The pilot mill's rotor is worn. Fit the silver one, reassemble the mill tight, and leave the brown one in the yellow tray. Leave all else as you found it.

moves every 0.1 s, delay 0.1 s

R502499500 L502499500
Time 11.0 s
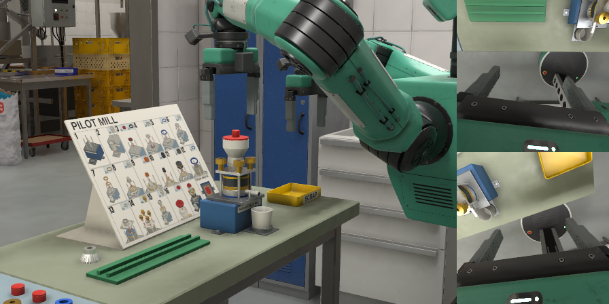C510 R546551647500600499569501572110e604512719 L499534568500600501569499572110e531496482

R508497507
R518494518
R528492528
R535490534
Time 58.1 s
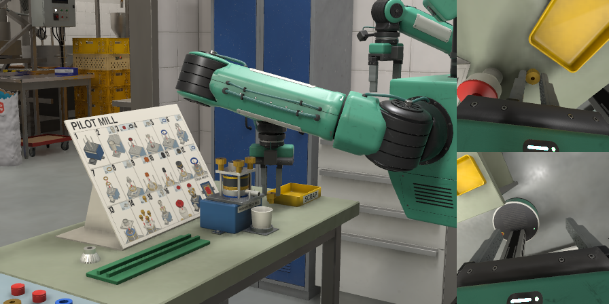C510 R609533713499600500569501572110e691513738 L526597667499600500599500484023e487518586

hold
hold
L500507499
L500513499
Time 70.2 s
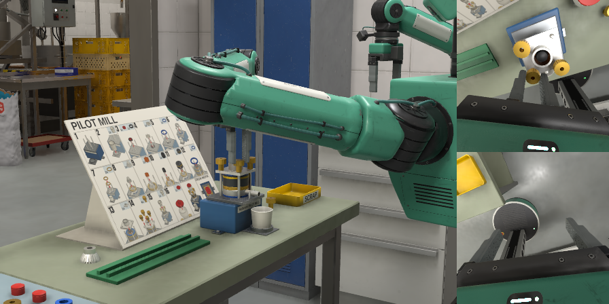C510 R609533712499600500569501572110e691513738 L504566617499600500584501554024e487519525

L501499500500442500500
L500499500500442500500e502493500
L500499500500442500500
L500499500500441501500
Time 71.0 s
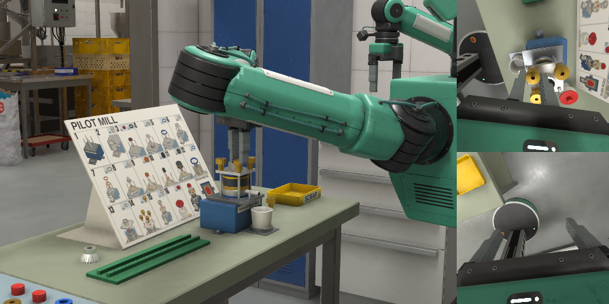C510 R609533712499600500569501572110e691513738 L504566617500600500431500572024e488514525

hold
L501499499500498500500
L501499499500500500500
L501499499500504500512
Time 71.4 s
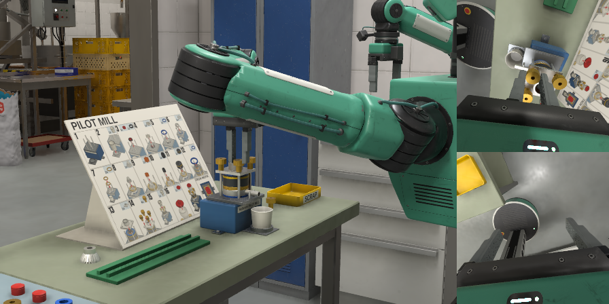C510 R609533712499600500569501572110e691513738 L504566617500600500412500548024e488514525

L501499499500525500500e500499502
L501499499500547500500
L500499500500556500500
L500500500500558500500e497505502
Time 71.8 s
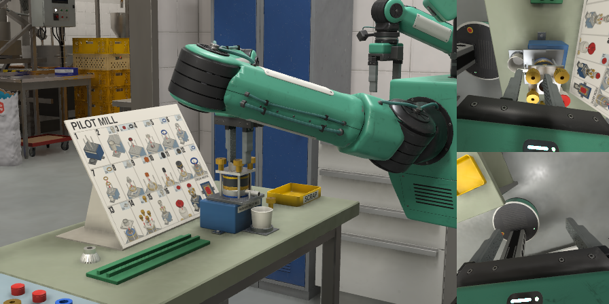C510 R609533712499600500569501572110e691513738 L504566617500600500435500576036e488514525

L501500499500558500500
L501499499500558500500
L501499499501558500500e499504501
L500499499501558500500
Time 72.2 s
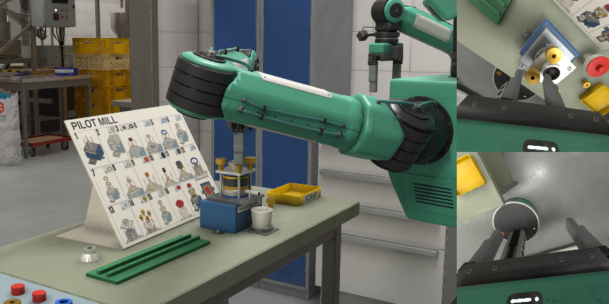C510 R609533712499600500569501572110e691513738 L504566617500600500517500599036e487517525

L501499499500558500500
L501500499500558500500
L501500500500558500500e498503502
L501499499500558500500
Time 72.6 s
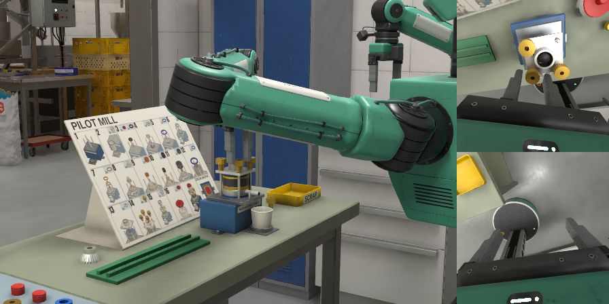C510 R609533712499600500569501572110e691513738 L504566617500600500587500550036e486520525

L501498499500558501500
L501499499501558500500e499504502
L500500500501559500500
L500500499500558500500
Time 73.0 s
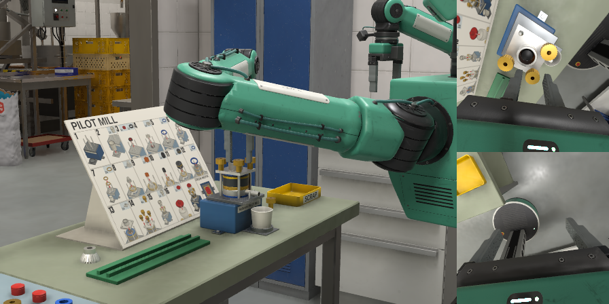C510 R609533712499600500569501572110e691513738 L504566617500600500594500465036e486521526

L501499499500558501500e498505503
L501499500500558501500
L501499499500558500500e498505502
L501499499500558500500
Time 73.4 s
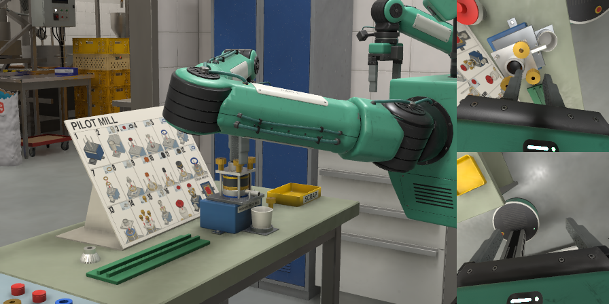C510 R609533712499600500569501572110e691513738 L504566617499600500532500405036e485524526

L501499499501558500500e499504500
L501500499500558500500
L501499499500558500500e499503502
L501499500500559500500
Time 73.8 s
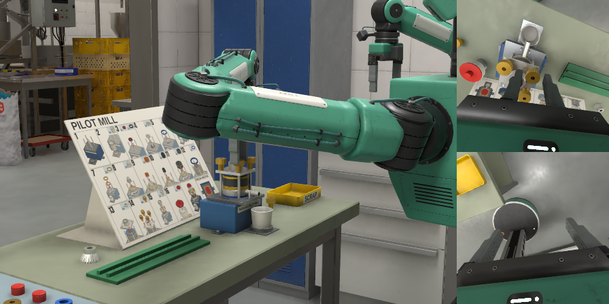C510 R609533712499600500569501572110e691513738 L504566617500600500448500415036e485526527

L500499500501559500500
L500500499501554500500e499505500
L501500499500533500500
L501499499500512500500
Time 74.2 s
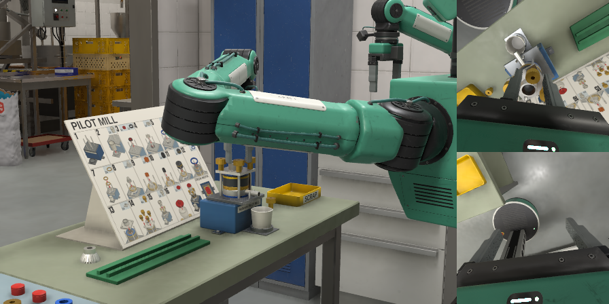C510 R609533712499600500569501572110e691513738 L504566617500600500401500484036e484528527

hold
hold
L501499500500475500464
L501499500500451500500e501494501
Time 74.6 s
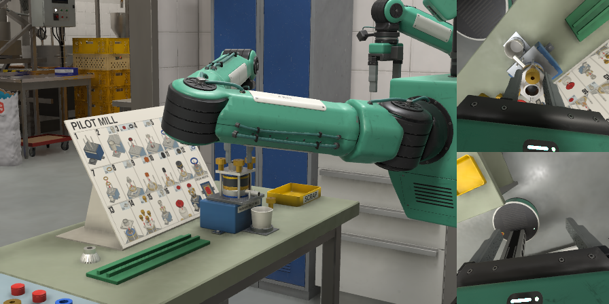C510 R609533712499600500569501572110e691513738 L504566617500600500400500495036e484528527

L501499499500442500500
L501499499500442500500
L501499499499442500500e500496501
L501499499499442500500
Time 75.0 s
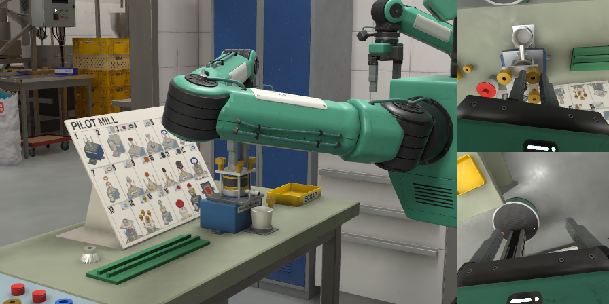C510 R609533712499600500569501572110e691513738 L504566617500600500434500425024e485526526

L501499499499442500500e501493502
L501499500499442500500
L501499500499442500500
L501499500499441500500e500495501
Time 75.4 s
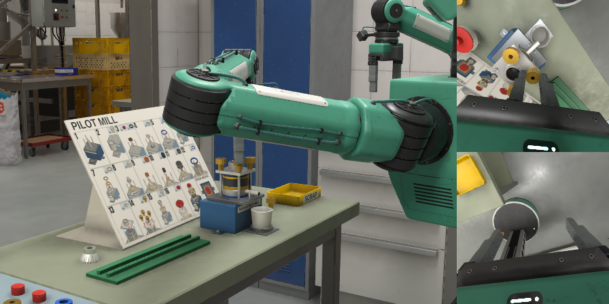C510 R609533712499600500569501572110e691513738 L504566617500600500516500401024e485524526

L501499500499441500500
L501499500500442500500e501494500
L501499500500442499500
L501499500500442499500e501495499
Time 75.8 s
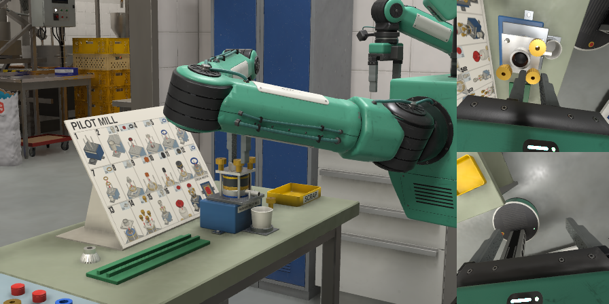C510 R608533712499600500569501572110e691513738 L504566617499600500586501450024e486522526

L501499500500442500500
L501499500500442500500e501494501
L501499500500442499500
L501499500500441500500e501495500
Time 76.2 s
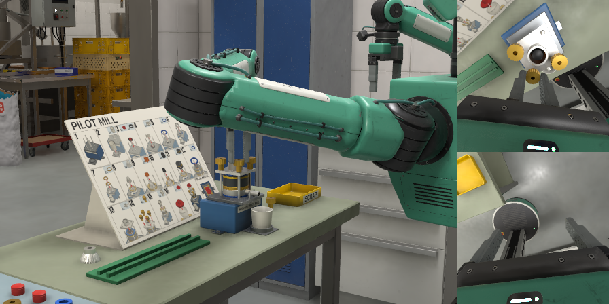C510 R608533712499600500569501572110e691513738 L504566617499600500594501534024e486519525

L501499500500441500500
L501499500500442500500e502493500
L501499500500442500500
L501499500500442500500
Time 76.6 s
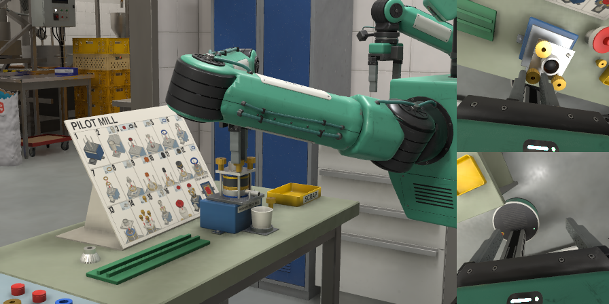C510 R608533712499600500569501572110e691513738 L504566617500600500533500594024e487517525

L501499500500442500500e501494500
L501499500500442500500
L501499500500442500500e502492501
L501499499500446500500
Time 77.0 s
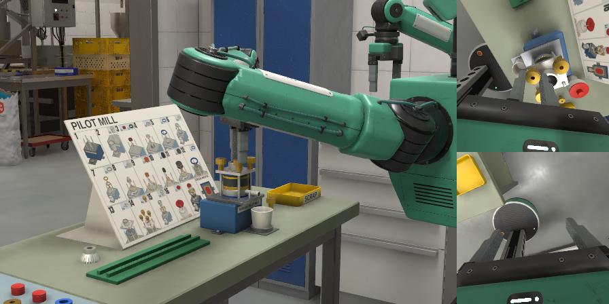C510 R609533712499600500569501572110e691513738 L504566617500600500449500586024e488515525

L501499499500466500500
L501499499500488500500
L501499499500498500500
hold
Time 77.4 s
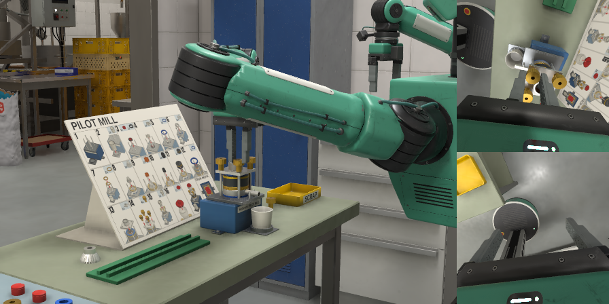C510 R609533712499600500569501572110e691513738 L504566617500600500413499549024e488513525

L501499499500504500512
L501499499500524500500e500499502
L501499500500546500500
L501499500500556500500
